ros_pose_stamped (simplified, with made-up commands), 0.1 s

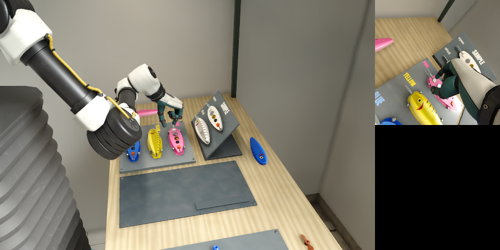R 337 -457 58, -5 8 -100, 58 -81 -9, 12, tips 15 27 125, 15 66 126, 7 43 74, -10 41 65, -21 40 59. Base. Camera -608 -618 646, 84 9 -53, 8 -100 -4
pose: {position: {x: 0.3368, y: -0.4567, z: 0.0585}, orientation: {x: -0.950, y: -0.308, z: 0.012, w: 0.044}}
gripper: {position: 0.0124}
thumb: {thumb_x: 0.0149, thumb_y: 0.0272, thumb_z: 0.1247}
index: {index_x: 0.0153, index_y: 0.0660, index_z: 0.1256}
middle: {middle_x: 0.0067, middle_y: 0.0432, middle_z: 0.0738}
ring: {ring_x: -0.0101, ring_y: 0.0406, ring_z: 0.0655}
little: {little_x: -0.0210, little_y: 0.0395, little_z: 0.0592}
base: {forward: 0.0000, left: 0.0000, turn_left: 0.000}

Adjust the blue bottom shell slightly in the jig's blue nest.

pose: {position: {x: 0.3332, y: -0.4432, z: 0.0582}, orientation: {x: -0.899, y: -0.435, z: 0.012, w: 0.040}}
gripper: {position: 0.0121}
thumb: {thumb_x: 0.0148, thumb_y: 0.0273, thumb_z: 0.1242}
index: {index_x: 0.0151, index_y: 0.0661, index_z: 0.1255}
middle: {middle_x: 0.0066, middle_y: 0.0431, middle_z: 0.0739}
ring: {ring_x: -0.0102, ring_y: 0.0406, ring_z: 0.0652}
little: {little_x: -0.0214, little_y: 0.0396, little_z: 0.0586}
base: {forward: -0.0002, left: 0.0000, turn_left: 0.000}
